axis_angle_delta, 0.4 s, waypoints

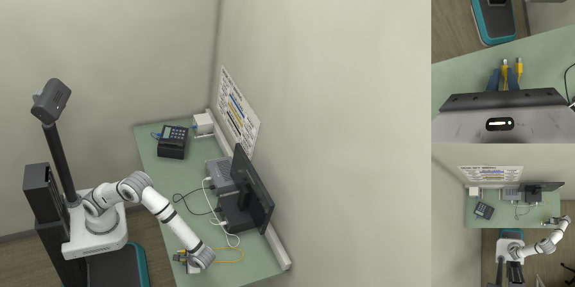R 397 -341 23, -20 44 -88, 14 90 41, 17. Base. Camera 187 -1031 1458, 27 66 -70, 96 -28 10

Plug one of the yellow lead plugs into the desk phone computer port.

position: 0.1 0.7 -0.3; rotation: -0.85 0.52 -0.03 0.2; gripper: 1.7
base: 0.0 0.0 0.0
